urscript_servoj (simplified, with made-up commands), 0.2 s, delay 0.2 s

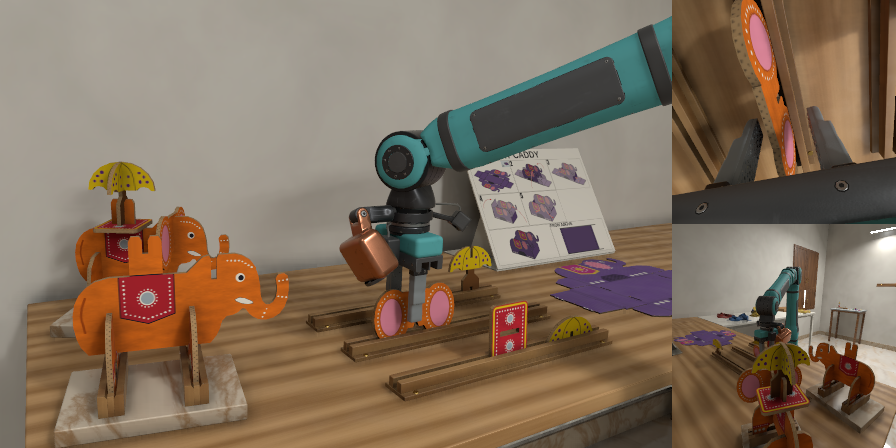R joints -20 -2 115 0 67 -61, 580 185 60, 0 0 -100, -99 16 0, 44. Camera 19 754 348, 77 -60 -20, -61 -79 2
servoj([-0.3439, -0.0332, 2.0002, -0.0058, 1.1710, -1.0646])
rq_move(154)

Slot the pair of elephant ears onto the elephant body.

servoj([-0.3436, -0.0323, 1.9989, -0.0061, 1.1725, -1.0648])
rq_move(255)
